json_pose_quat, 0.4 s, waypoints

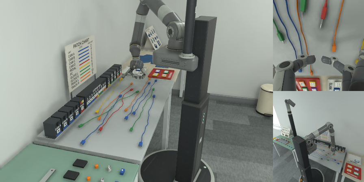R 474 -242 65, -3 -17 -99, 99 10 -4, 16, tips 0 -21 158, 30 125 157, 0 19 160, -30 125 157. Base. Camera -506 1522 820, 45 -80 -40, -87 -50 1
{"arm": {"position": [0.474, -0.242, 0.065], "rotation": [0.047, 0.666, 0.741, -0.072], "gripper": 0.016, "thumb": [0.000, -0.021, 0.158], "index": [0.030, 0.125, 0.157], "middle": [0.000, 0.019, 0.160], "ring": [-0.030, 0.125, 0.157]}, "base": [0.000, 0.000, 0.000]}

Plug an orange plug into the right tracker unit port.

{"arm": {"position": [0.523, -0.218, 0.069], "rotation": [0.058, 0.717, 0.694, -0.017], "thumb": [0.000, -0.021, 0.159], "middle": [0.000, 0.019, 0.161], "ring": [-0.030, 0.124, 0.157]}}
